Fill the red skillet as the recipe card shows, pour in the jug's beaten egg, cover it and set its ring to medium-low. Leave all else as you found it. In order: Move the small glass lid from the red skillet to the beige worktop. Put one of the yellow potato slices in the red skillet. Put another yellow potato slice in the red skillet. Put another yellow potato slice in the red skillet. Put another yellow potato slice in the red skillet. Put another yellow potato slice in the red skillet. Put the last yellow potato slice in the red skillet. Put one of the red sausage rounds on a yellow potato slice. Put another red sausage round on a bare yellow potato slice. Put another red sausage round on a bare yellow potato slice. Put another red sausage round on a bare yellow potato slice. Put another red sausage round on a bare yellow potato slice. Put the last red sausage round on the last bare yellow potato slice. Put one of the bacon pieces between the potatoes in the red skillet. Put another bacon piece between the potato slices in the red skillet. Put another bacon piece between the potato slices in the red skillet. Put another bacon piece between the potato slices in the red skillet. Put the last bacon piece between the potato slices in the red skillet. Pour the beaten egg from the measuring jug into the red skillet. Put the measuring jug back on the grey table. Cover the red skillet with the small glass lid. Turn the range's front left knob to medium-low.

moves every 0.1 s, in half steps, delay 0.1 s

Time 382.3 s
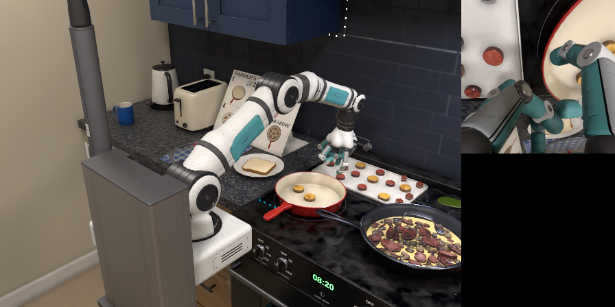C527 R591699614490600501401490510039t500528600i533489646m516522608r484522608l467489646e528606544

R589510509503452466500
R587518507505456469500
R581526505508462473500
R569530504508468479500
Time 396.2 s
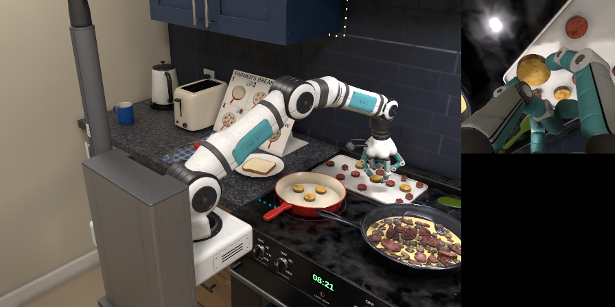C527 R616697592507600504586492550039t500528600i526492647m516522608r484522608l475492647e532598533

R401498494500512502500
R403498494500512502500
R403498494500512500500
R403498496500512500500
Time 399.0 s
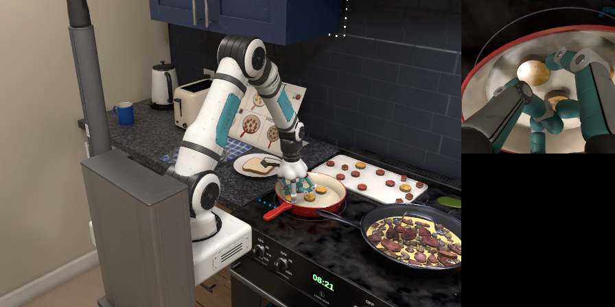C527 R549716591506600502596493525039t500528600i526492647m516522608r484522608l475492647e505577534

Ri509497500l492497499
Ri508497499l493498499
Ri507498498l493498498
Ri504499500l494498500
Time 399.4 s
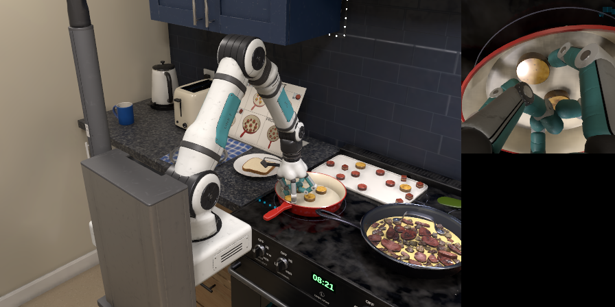C527 R549716591506600502596493525039t500528600i532490646m516522608r484522608l470490646e505577534

Ri501500501l497499501
Rl499500502
Rl501500501
Ri499500500
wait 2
R500468498498500500500
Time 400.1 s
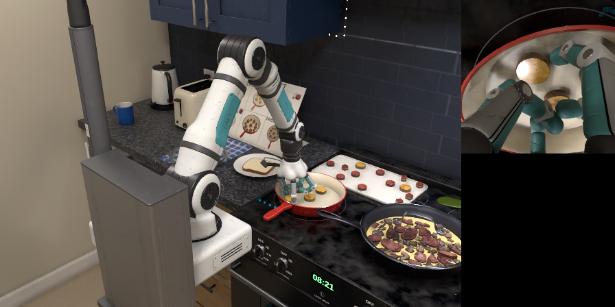C527 R549716591506600502596493525039t500528600i533489647m516522608r484522608l467489647e505577534

R502436500498500498500
R515422511501500492500
R530428526503498488500
R550454546505498484500
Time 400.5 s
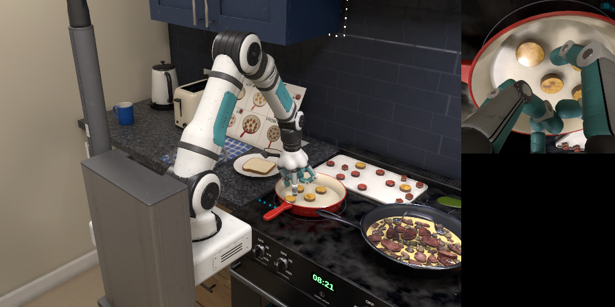C527 R551703593511599502596489526039t500528600i533489647m516522608r484522608l467489647e500572528

R567484561506498481500
R572498564506498479500
R572498564506496477500
R570498564508496475500
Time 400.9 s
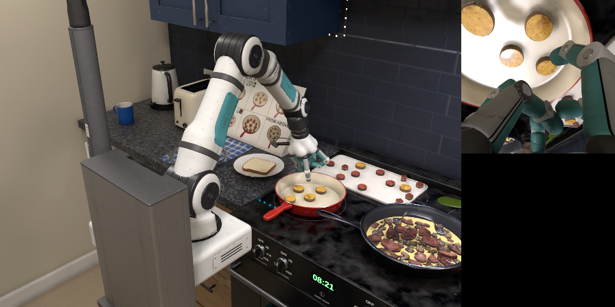C527 R564699605522597506594477526039t500528600i533489647m516522608r484522608l467489647e503577534

R569498562508496475500
R570498564508496475500
R572500564508498475500
R572500564510496475500
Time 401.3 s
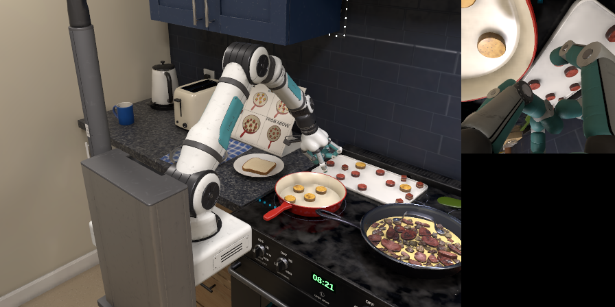C527 R582699622541590512586457528039t500528600i533489647m516522608r484522608l467489647e509588544

R572500564510496475500
R571502562508498477500
R569506562508496477500
R567514559508496479500
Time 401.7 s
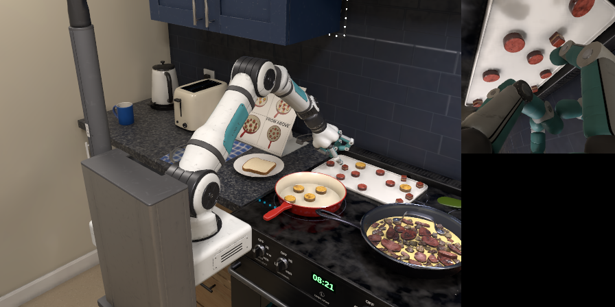C527 R599699637555581518577442526039t500528600i533489647m516522608r484522608l467489647e515601552

R561520553508498481500
R550526544507498485500
R539526533505498490500
R523514516503498492500
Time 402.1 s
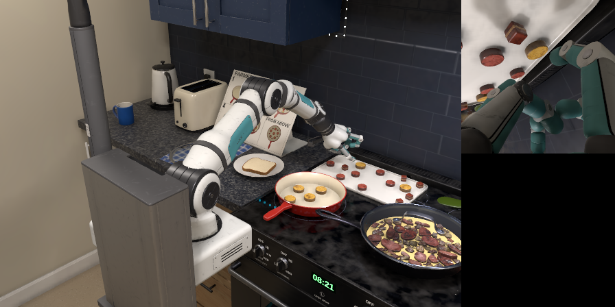C527 R611704648564574522569432525039t500528600i533489647m516522608r484522608l467489647e519617558

R506502503
hold
hold
R520506498
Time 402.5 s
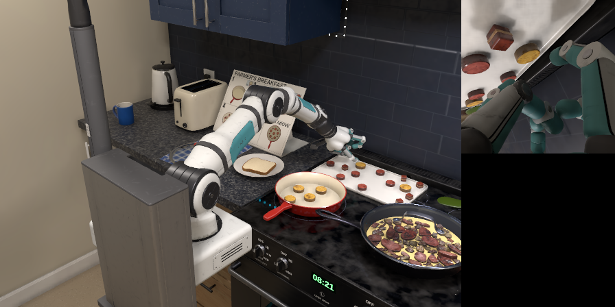C527 R613705650566572523567430525039t500528600i533489647m516522608r484522608l467489647e519619558

R540514499502500502500
R542518498
R534518499
R522522498
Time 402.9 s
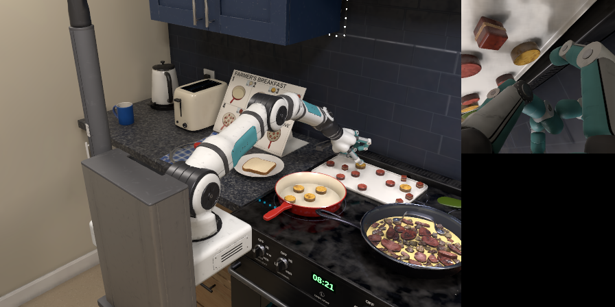C527 R621709650565572524568431524039t500528600i533489647m516522608r484522608l467489647e524629558

R512526497
R506524498
R502518496
R500508496
